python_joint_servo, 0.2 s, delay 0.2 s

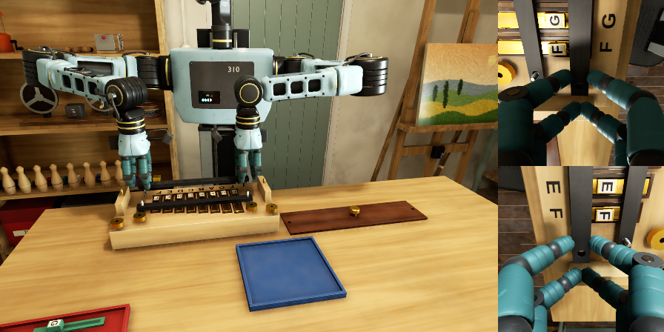R joints 103 58 -105 123 93 -83 55, 397 -199 99, 0 0 -100, 99 15 0, 12, tips 19 -14 130, 19 15 130, -19 6 128, -19 -5 127. L joints 96 36 -97 123 -87 84 -85, 356 71 98, 0 0 -100, -99 -15 0, 12, tips 19 13 131, 19 -16 131, -19 -6 128, -19 5 128. Torso joints 636. Base. Camera 1083 46 442, -92 4 -40, 4 100 1
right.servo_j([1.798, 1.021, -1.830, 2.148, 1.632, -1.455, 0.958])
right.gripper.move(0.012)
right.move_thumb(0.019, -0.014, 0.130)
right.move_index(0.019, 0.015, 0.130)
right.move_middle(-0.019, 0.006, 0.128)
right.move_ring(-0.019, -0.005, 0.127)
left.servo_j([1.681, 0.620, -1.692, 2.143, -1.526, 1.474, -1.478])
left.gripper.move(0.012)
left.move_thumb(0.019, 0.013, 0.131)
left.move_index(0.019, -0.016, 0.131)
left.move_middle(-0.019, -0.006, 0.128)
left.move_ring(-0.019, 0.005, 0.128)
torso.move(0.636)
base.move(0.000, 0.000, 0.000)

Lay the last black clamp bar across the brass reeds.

right.servo_j([1.792, 1.021, -1.835, 2.152, 1.622, -1.447, 0.963])
right.gripper.move(0.000)
right.move_thumb(0.019, -0.001, 0.125)
right.move_index(0.019, -0.007, 0.120)
right.move_middle(-0.019, -0.007, 0.121)
right.move_ring(-0.019, 0.006, 0.121)
left.servo_j([1.683, 0.621, -1.703, 2.150, -1.532, 1.465, -1.473])
left.gripper.move(0.000)
left.move_thumb(0.019, -0.002, 0.125)
left.move_index(0.019, 0.008, 0.119)
left.move_middle(-0.019, 0.008, 0.121)
left.move_ring(-0.019, -0.008, 0.121)
